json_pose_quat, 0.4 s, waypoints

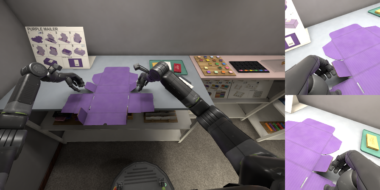R 575 -26 845, -11 41 -91, 99 -1 -13, 35, tips 15 21 124, 21 71 126, 4 73 125, -12 73 122, -27 75 109. L 600 342 846, -17 -39 -91, -98 13 13, 36, tips 15 -21 124, 22 -71 125, 4 -72 125, -12 -73 122, -28 -75 109. Base. Head -5 47. Camera 106 -6 1340, 63 -6 -77, -8 -100 1
{"right": {"position": [0.575, -0.026, 0.845], "rotation": [0.191, -0.704, -0.676, -0.102], "gripper": 0.035, "thumb": [0.015, 0.021, 0.124], "index": [0.021, 0.071, 0.126], "middle": [0.004, 0.073, 0.125], "ring": [-0.012, 0.073, 0.122], "little": [-0.027, 0.075, 0.109]}, "left": {"position": [0.600, 0.342, 0.846], "rotation": [0.196, 0.654, -0.725, 0.090], "gripper": 0.036, "thumb": [0.015, -0.021, 0.124], "index": [0.022, -0.071, 0.125], "middle": [0.004, -0.072, 0.125], "ring": [-0.012, -0.073, 0.122], "little": [-0.028, -0.075, 0.109]}, "base": [0.000, 0.000, 0.000], "head": [-0.082, 0.813]}

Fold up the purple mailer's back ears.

{"right": {"position": [0.575, -0.007, 0.851], "rotation": [0.202, -0.684, -0.693, -0.102], "gripper": 0.037, "index": [0.024, 0.074, 0.125], "middle": [0.004, 0.073, 0.126]}, "left": {"position": [0.599, 0.325, 0.851], "rotation": [0.212, 0.633, -0.740, 0.084], "gripper": 0.037, "index": [0.023, -0.074, 0.125], "little": [-0.027, -0.075, 0.109]}}
